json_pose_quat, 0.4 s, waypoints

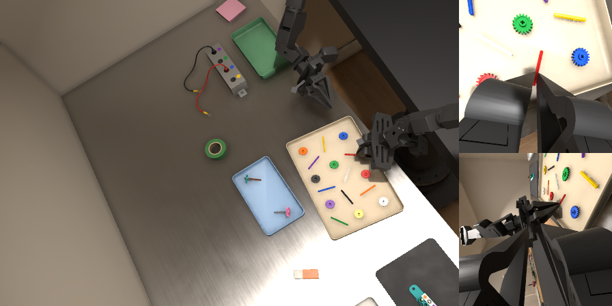R 384 15 104, -16 96 -22, 26 -17 -95, 18. L 365 148 16, 42 -24 -88, -51 -86 -1, 3. Camera 638 571 1188, 3 -45 -89, -90 38 -23
{"right": {"position": [0.384, 0.015, 0.104], "rotation": [0.626, -0.765, -0.154, -0.019], "gripper": 0.018}, "left": {"position": [0.365, 0.148, 0.016], "rotation": [0.062, 0.934, -0.257, 0.241], "gripper": 0.003}}

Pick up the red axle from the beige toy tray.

{"right": {"rotation": [0.626, -0.765, -0.153, -0.019]}, "left": {"position": [0.364, 0.149, 0.019], "rotation": [0.058, 0.933, -0.262, 0.239], "gripper": 0.000}}
